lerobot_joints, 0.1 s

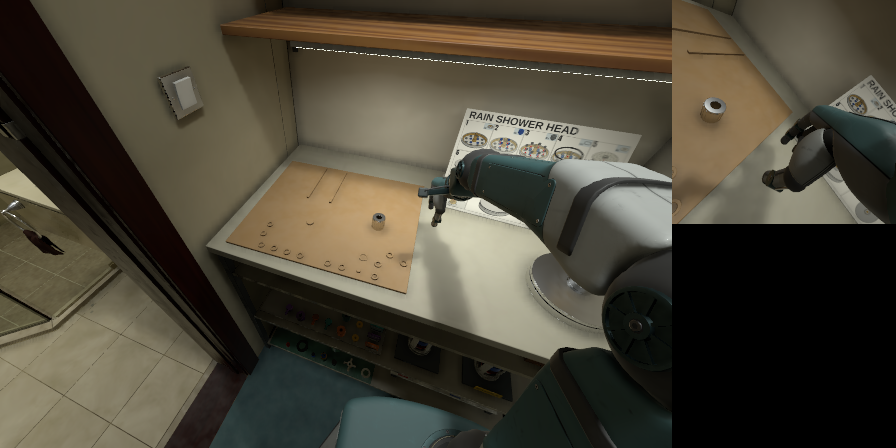R joints -6 3 113 27 -1, 560 67 115, 0 -1 -100, 99 11 0, 31, tips 15 15 124, 15 79 126, 6 43 74. Torso joints 478. Base. Camera 18 193 581, 68 17 -71, 24 -97 0
{"j1.pos": -6.0, "j2.pos": 3.4, "j3.pos": 113.0, "j4.pos": 26.6, "j5.pos": -0.7, "grip.pos": 33, "thumb_x.pos": 15.0, "thumb_y.pos": 14.7, "thumb_z.pos": 124.2, "index_x.pos": 15.3, "index_y.pos": 78.8, "index_z.pos": 125.7, "middle_x.pos": 5.7, "middle_y.pos": 43.4, "middle_z.pos": 74.0, "t1.pos": 477.6, "forward.pos": 0.0, "left.pos": 0.0, "turn_left.pos": 0.0}

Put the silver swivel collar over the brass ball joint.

{"j1.pos": -11.8, "j2.pos": 7.4, "j3.pos": 109.6, "j4.pos": 26.1, "j5.pos": -0.1, "grip.pos": 33, "thumb_x.pos": 15.1, "thumb_y.pos": 14.4, "thumb_z.pos": 124.2, "index_x.pos": 15.3, "index_y.pos": 78.9, "index_z.pos": 125.7, "middle_x.pos": 5.7, "middle_y.pos": 43.5, "middle_z.pos": 74.1, "t1.pos": 477.6, "forward.pos": 0.0, "left.pos": 0.0, "turn_left.pos": 0.0}
